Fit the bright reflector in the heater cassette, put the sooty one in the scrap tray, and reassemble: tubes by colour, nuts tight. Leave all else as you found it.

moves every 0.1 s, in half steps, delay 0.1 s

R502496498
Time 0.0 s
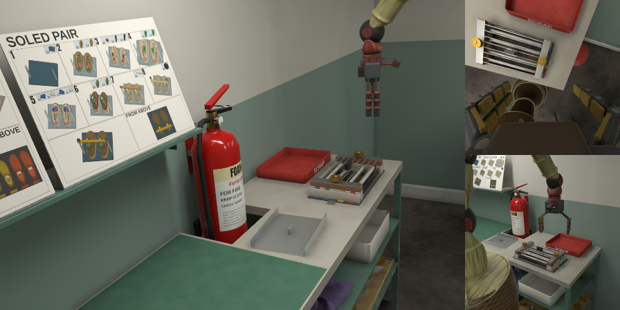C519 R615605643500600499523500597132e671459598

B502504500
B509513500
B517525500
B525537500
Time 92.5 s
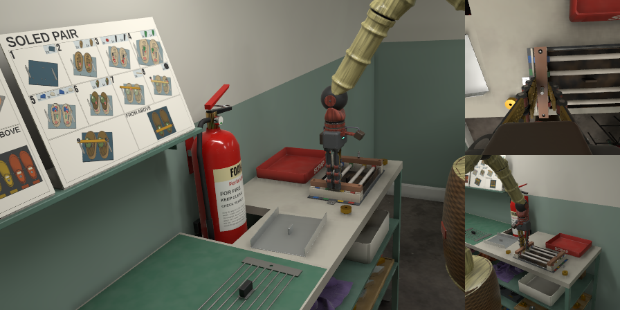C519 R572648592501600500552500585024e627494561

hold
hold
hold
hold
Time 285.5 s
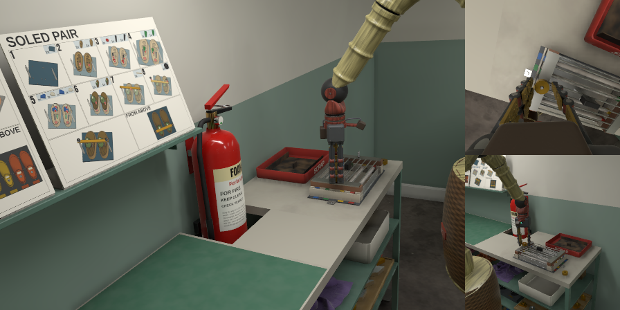C519 R572642592500600500505500600044e631492559

R502496500500380500500
R502496500500380500500
R502496500502382500500
R502496500502382500480
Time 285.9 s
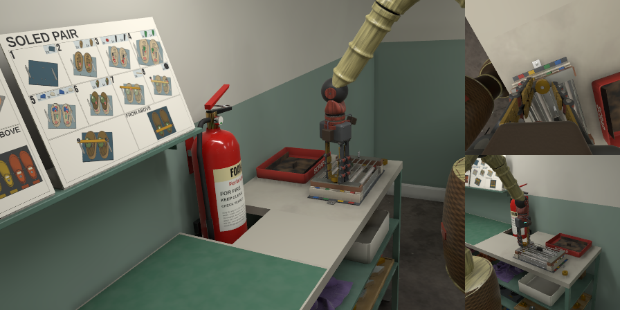C519 R572642592500600500428500570044e631492559

R502498498500382500500
R502498498500390500500
R502498500500428500500
R502496500500470500500
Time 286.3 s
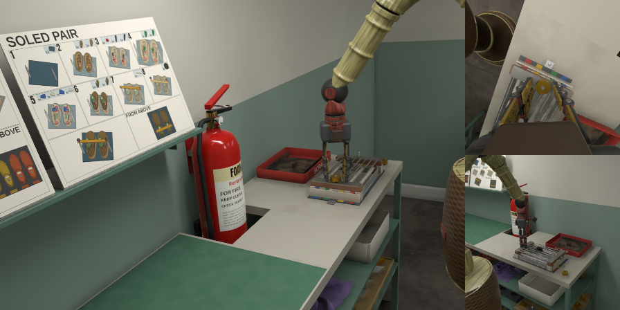C519 R572642592500600500400500498044e631492559

hold
hold
hold
hold
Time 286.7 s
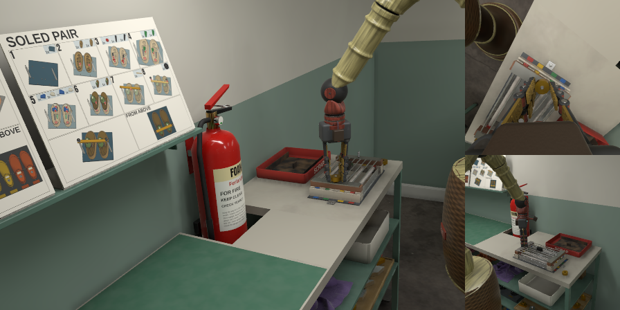C519 R572642592500600500400500492032e631492559

R504498499500548500490
R504498499500594500500
R504498499500618500500
R504498499500620500500
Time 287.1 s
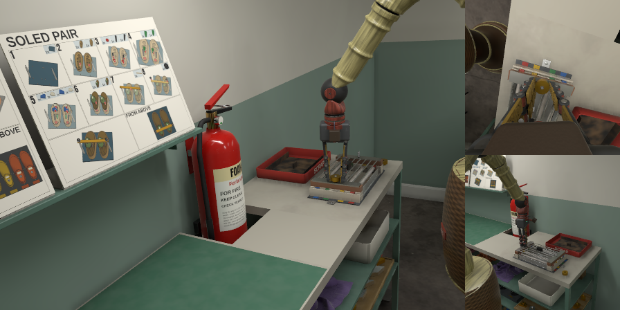C519 R572642592500600500405500533031e631492559

R504498499498620500500
R504498499498618500500
R504498499500618500500
R502498500500618500500
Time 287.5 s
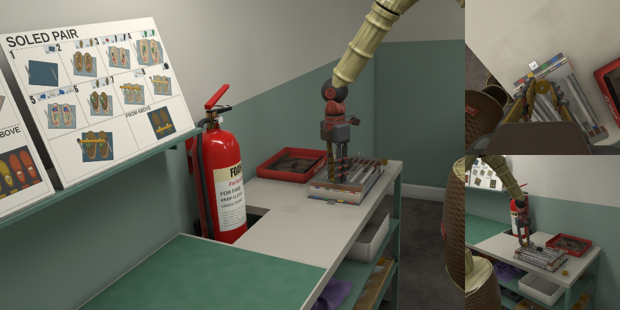C519 R572642592500600500462500593031e631492559

R502498500498618500500
R502498500498618500500
R502498500498618502500
R502498500500618502500
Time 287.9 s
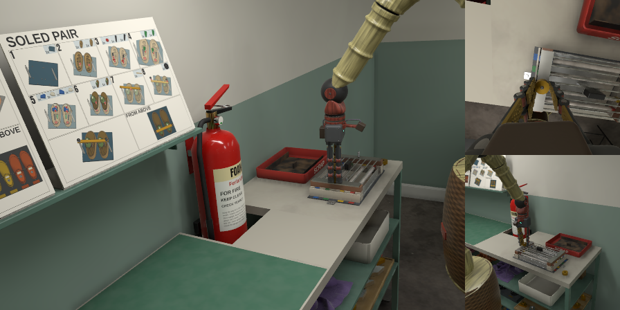C519 R572642592500600500553500585031e631492559

R502498500498618502500
R502498500498618502500
R502498502498618502500
R502498502500616502500
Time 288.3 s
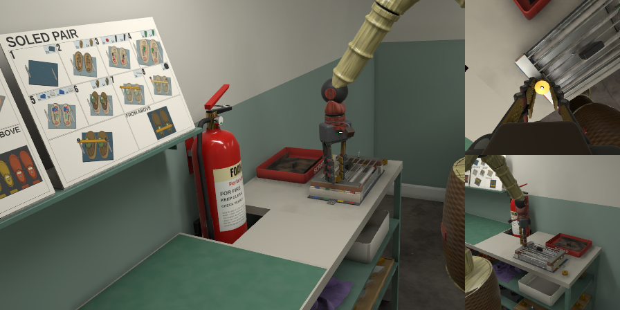C519 R572642592500600500598500518031e631492559

R502496502500606502500
R502496502500592500500
R503496504500580500500
R505498505500570500500
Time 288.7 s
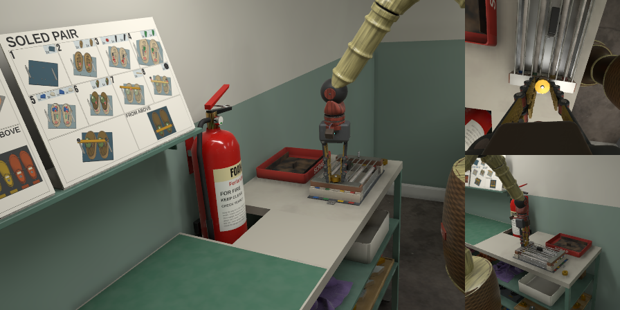C519 R572642591500600500592500460031e631492559

R505498505500560500500
R504498501500552502490
R502496500502542500490
R502496502502534500490
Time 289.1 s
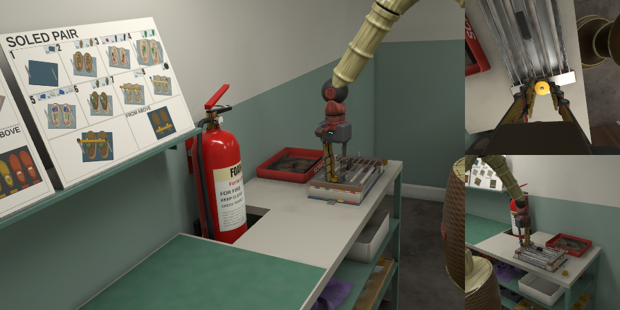C519 R572642592500600499569500427032e631492559

R502496502500520500500
hold
hold
hold
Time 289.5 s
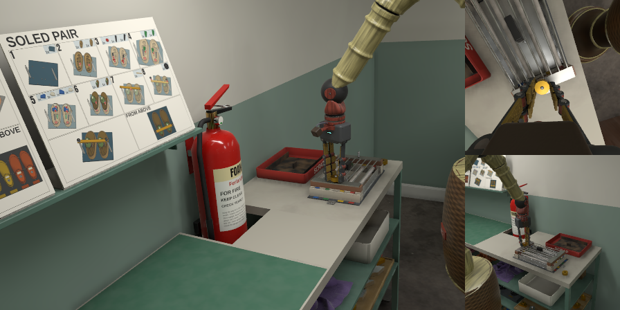C519 R572642592500600499560499420031e631492559

hold
R502498500500500500500
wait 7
R502498500500500500514
hold
hold
hold
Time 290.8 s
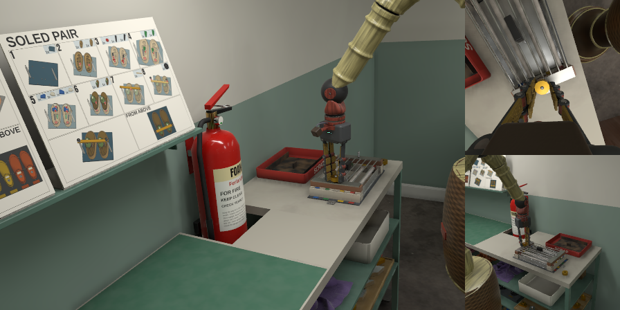C519 R572642592500600499560499420031e631492559

hold
hold
hold
hold
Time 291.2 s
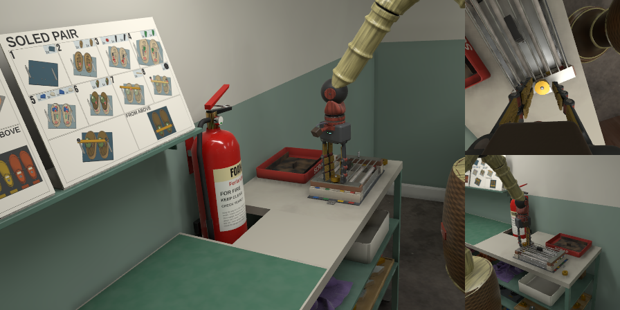C519 R572642592500600499560499420045e631492559

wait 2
R502478500
R505460503502500500500
R509444509502498500500
R518444516500492500500
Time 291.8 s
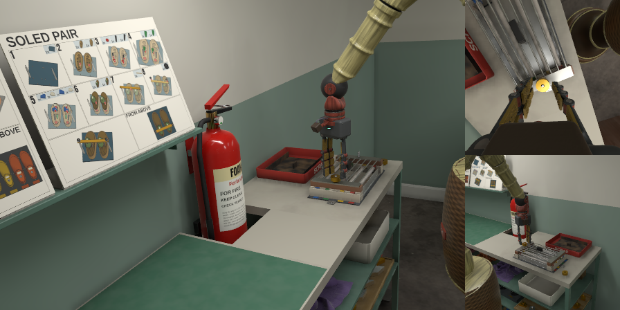C519 R572638592500600500560500420045e633490558

R538452541500476500500
R562470568500458500500
R577490588500442500500
R584502593500434500500
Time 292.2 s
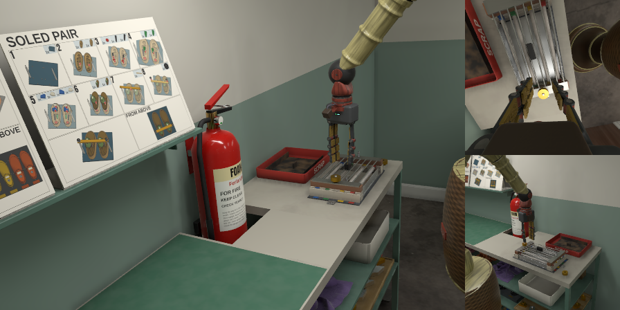C519 R583630605499600500579500439045e642485560

R585508595502428498500
R586508593504424497500
R586508593504422497500
R586510593502420498500
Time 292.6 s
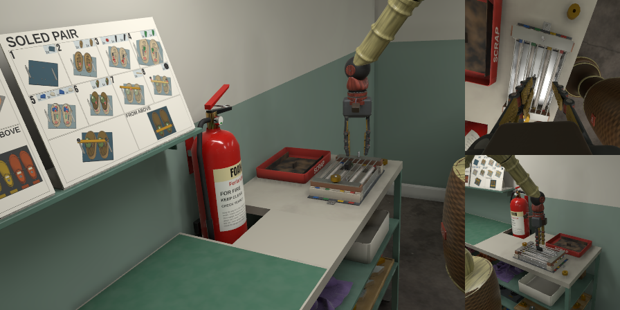C519 R598631622499600499598501481045e647486566

R586510593502422498500
R584512593504424497500
R584520591504428497500
R581530587502434498500
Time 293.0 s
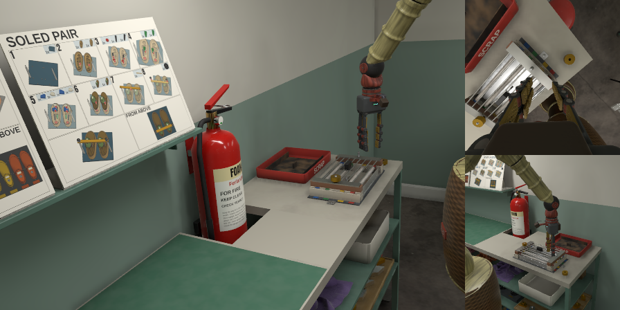C519 R618635643500600499591501541045e653490580

R572548578502446500500
R560562566504458499500
R538562539504474497500
R518548516502488498500
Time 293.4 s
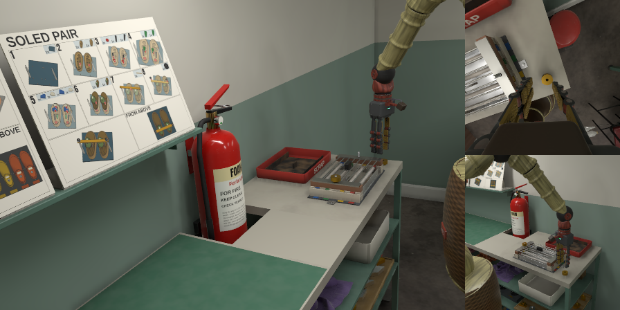C519 R629645656499600499576501565045e656496590

R506526501
R502508500
hold
R500496498502500500500
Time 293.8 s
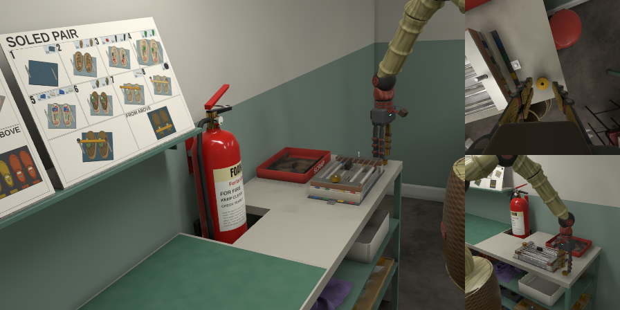C519 R631650657500600499574500567045e655500595

hold
R502500498
R502512498
R502526498
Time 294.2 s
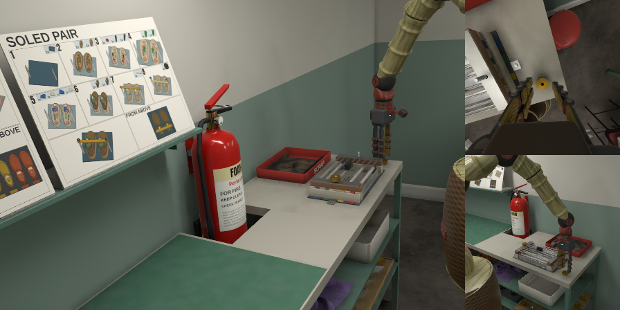C519 R630651657500600500574500568045e655500594

R502528498
R502522498
R501510496502500502500
hold
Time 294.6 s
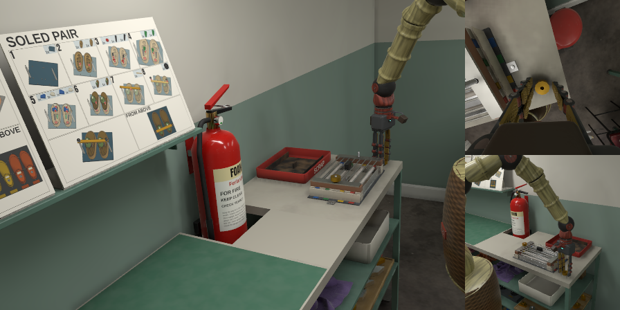C519 R630656657500600500574500568045e654503597

hold
R502494500500500500460
R502496500500500500460
R502496500500500500460
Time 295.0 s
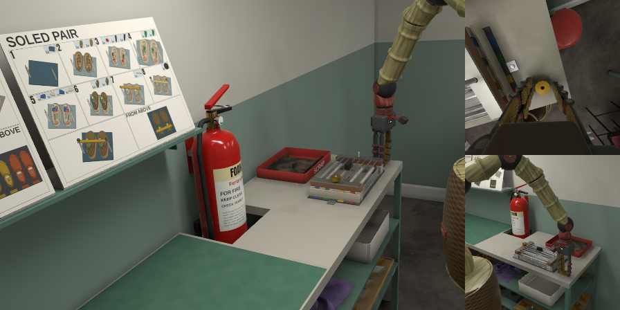C519 R631656657500600500574500568045e654503597

hold
R500496498500500500460
hold
hold
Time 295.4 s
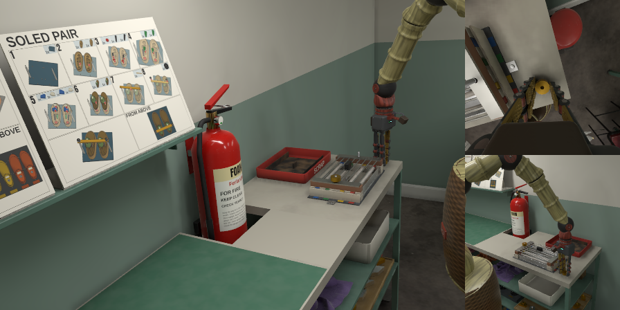C519 R630656657500600500574500568032e654503597

hold
hold
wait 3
R501496496
hold
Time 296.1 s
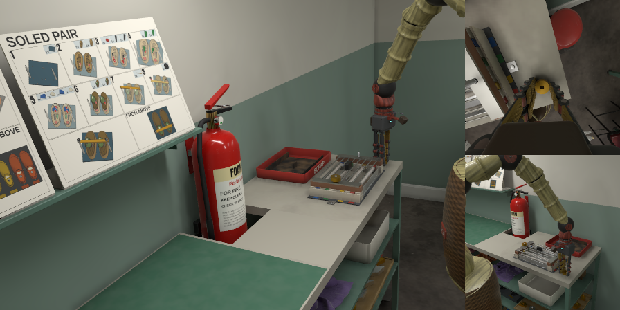C519 R630656657500600500574500568031e654504597

hold
hold
R495472495500490500500
R484446490500476500500
R467426483502446500500
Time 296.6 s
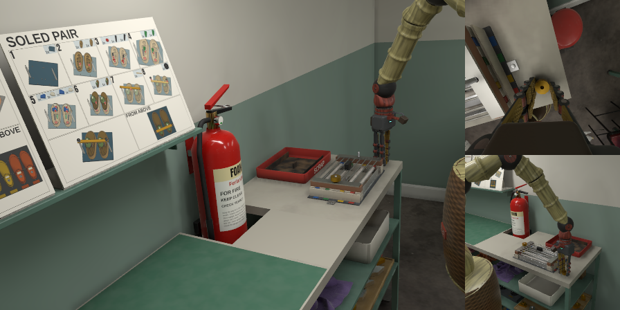C519 R630655657500600500572500569031e654503596

R454426474500416500500
R445434472500400498500
R448444475500396498500
R450454475500396500500
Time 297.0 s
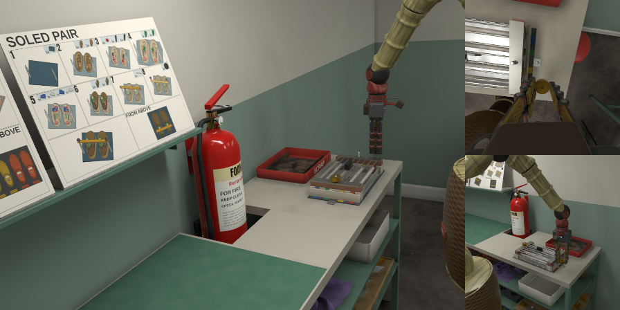C519 R621641653500600501528499596031e653495587

R450458475500396500500
R448464473500396500500
R448474473500400500500
R459496480500426500500
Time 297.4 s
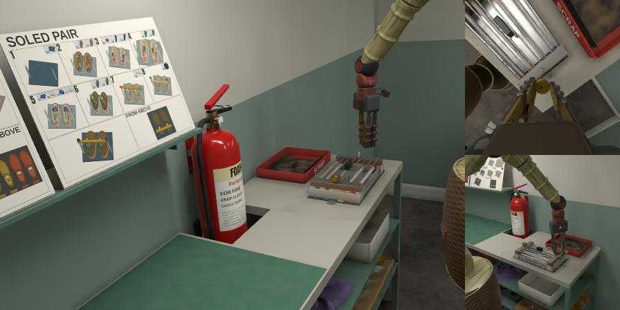C519 R611633648500600501456499590031e650491581

R474516486500456500500
R489516492498480500500
R497504496
hold
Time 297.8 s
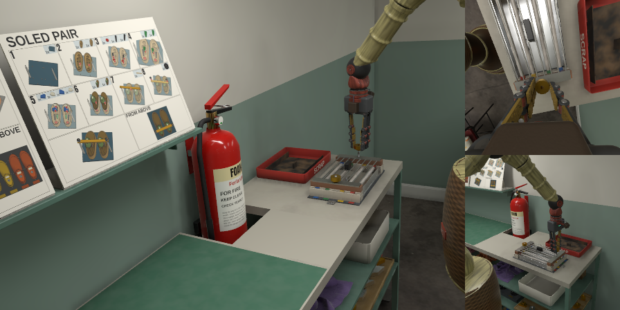C519 R604635645500600500426500567031e646493581

hold
hold
hold
R502498498
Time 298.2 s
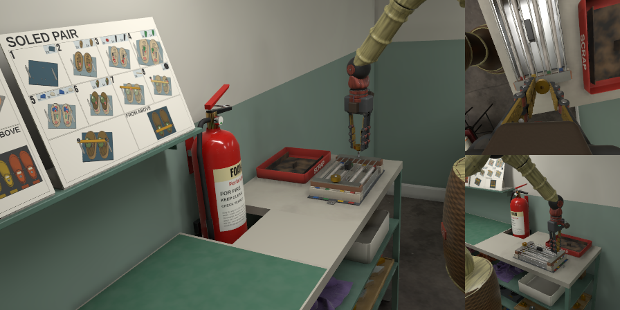C519 R604635645500600500425500567031e646493581

R504502499
R504506499
R504506499
R502506498
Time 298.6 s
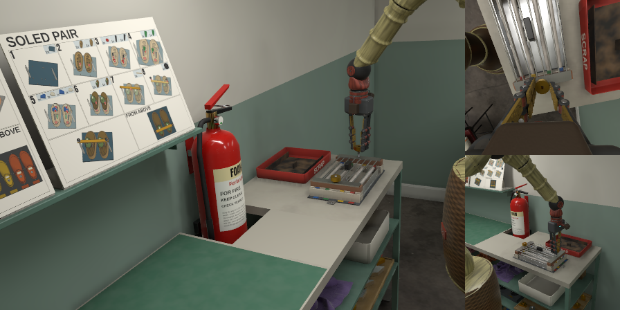C519 R604636645500600500425500567031e646493582

R502504498
R502506498
R502506498
R502506498
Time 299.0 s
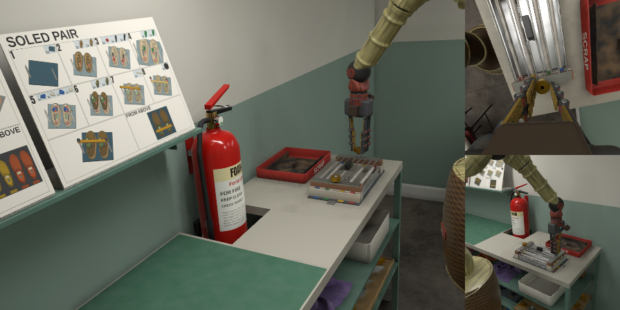C519 R604638645500600500425500567031e646494583

R502504498
R502504498
R502506498
R502506498
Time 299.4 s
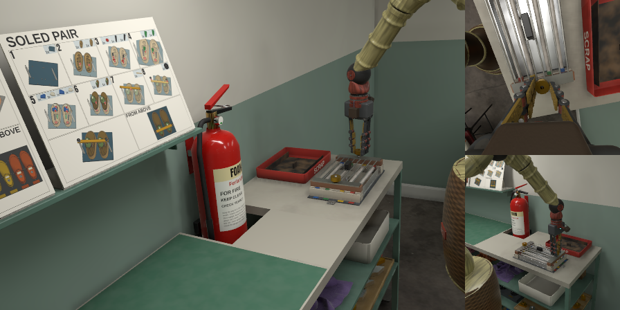C519 R604640645500600500425500567031e645495584

R503504495
R503502495
R502496498
hold
hold
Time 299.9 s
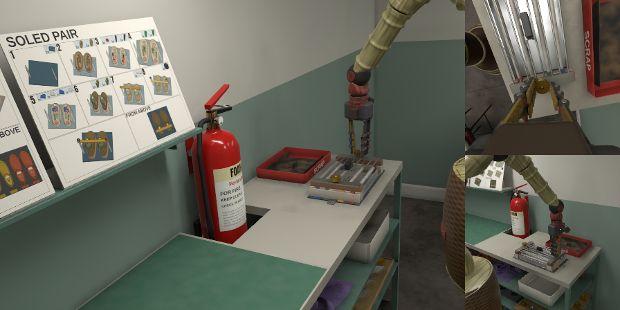C519 R604641645500600500425500567031e645496584

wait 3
R503496495500548500500
R503496495500596502500
R503496495500618502500
R503496495500620502500
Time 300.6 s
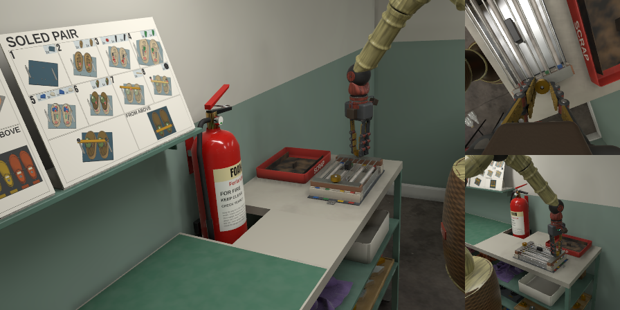C519 R604641645500600500450500587031e645495584

R501496496500620502500
R502496498500620502500
R502496498500620502500
R502496498500620502500
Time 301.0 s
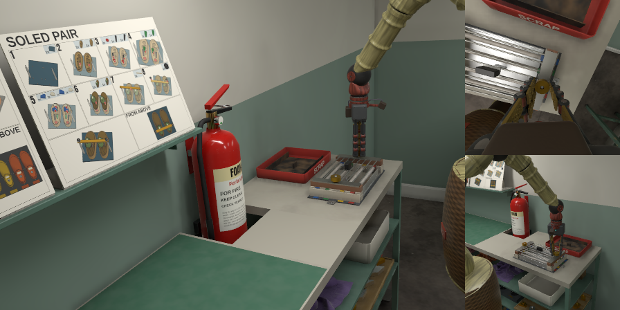C519 R604641645500600500532500595031e645495584

R502496498500620502500
R502496498500620502500
R502496498500620502500
R502496498501620504500
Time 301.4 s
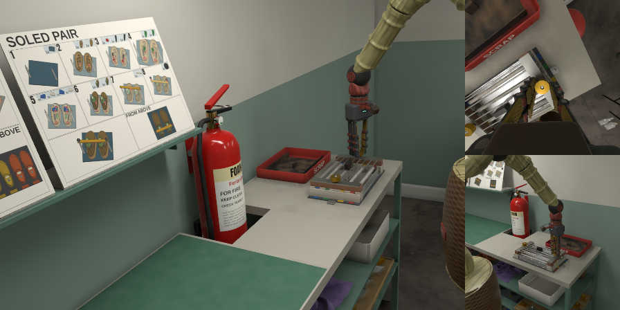C519 R605641645501600501592499538031e645495584

R502496500501620504500
R502496500501620504500
R502496500501620504500
R502496500501620504500
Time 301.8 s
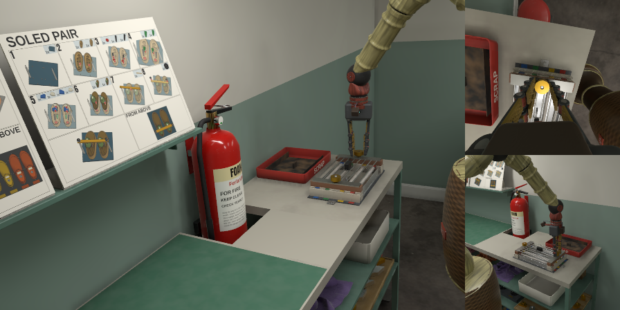C519 R604641645501600500590500456031e645495584

R502496500500620502500
R502496500500620502500
R502496500500620502500
R504496499500620502500
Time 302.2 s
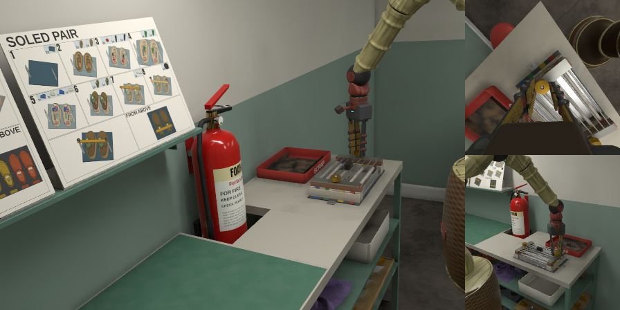C519 R604641645500600500526500403031e645496584

R504496499500620502500
R504498499500614500513
R504496499500576500500
R504496499500536500500
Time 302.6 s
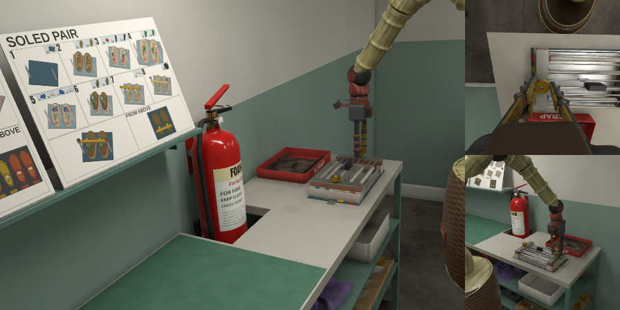C519 R604641645499600500445500416031e645495584

R504496499500512500500
R504496497500498500500
R501498496500454498500
R499498496502406498500
